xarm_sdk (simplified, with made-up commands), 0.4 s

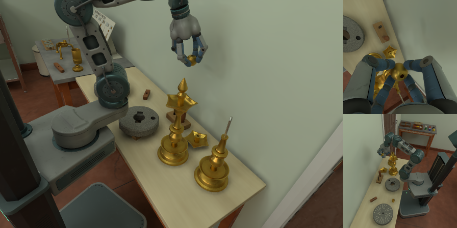R 449 -211 389, 29 -24 -93, 3 -96 26, 34, tips 0 -28 156, 25 0 156, 0 25 157, -28 0 157. Base. Camera -230 -562 698, 68 41 -61, 58 -81 10
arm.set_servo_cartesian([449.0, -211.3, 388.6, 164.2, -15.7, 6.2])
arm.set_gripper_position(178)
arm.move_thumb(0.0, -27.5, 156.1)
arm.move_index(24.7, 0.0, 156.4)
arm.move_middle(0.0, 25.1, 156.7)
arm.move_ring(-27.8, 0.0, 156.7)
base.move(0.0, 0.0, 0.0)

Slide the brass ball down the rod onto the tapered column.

arm.set_servo_cartesian([383.7, -293.9, 393.7, 163.7, -15.6, -1.9])
arm.set_gripper_position(101)
arm.move_thumb(0.0, -8.2, 146.8)
arm.move_index(-4.6, 0.0, 139.1)
arm.move_middle(0.0, -7.8, 136.8)
arm.move_ring(3.5, 0.0, 139.3)
